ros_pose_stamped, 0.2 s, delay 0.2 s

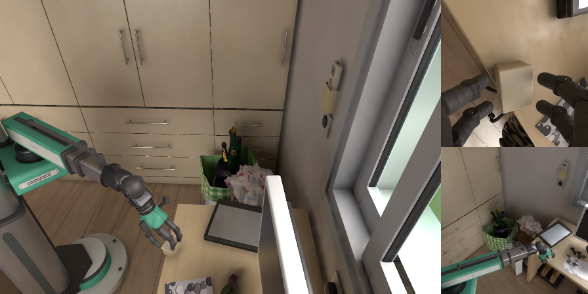R 258 -682 44, 14 -39 -91, 33 -85 41, 53, tips 19 -35 147, 18 34 147, -18 34 146, -18 -35 147. Camera 12 -1264 923, 51 60 -61, 75 -66 -2
pose: {position: {x: 0.2583, y: -0.6818, z: 0.0438}, orientation: {x: 0.961, y: 0.179, z: 0.036, w: 0.208}}
gripper: {position: 0.0531}
thumb: {thumb_x: 0.0187, thumb_y: -0.0348, thumb_z: 0.1467}
index: {index_x: 0.0184, index_y: 0.0343, index_z: 0.1471}
middle: {middle_x: -0.0184, middle_y: 0.0342, middle_z: 0.1465}
ring: {ring_x: -0.0184, ring_y: -0.0346, ring_z: 0.1468}

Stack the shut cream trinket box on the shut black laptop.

pose: {position: {x: 0.2611, y: -0.6892, z: 0.0255}, orientation: {x: 0.978, y: 0.192, z: 0.013, w: 0.084}}
gripper: {position: 0.0600}
thumb: {thumb_x: 0.0187, thumb_y: -0.0379, thumb_z: 0.1466}
index: {index_x: 0.0184, index_y: 0.0381, index_z: 0.1471}
middle: {middle_x: -0.0184, middle_y: 0.0379, middle_z: 0.1464}
ring: {ring_x: -0.0184, ring_y: -0.0383, ring_z: 0.1467}
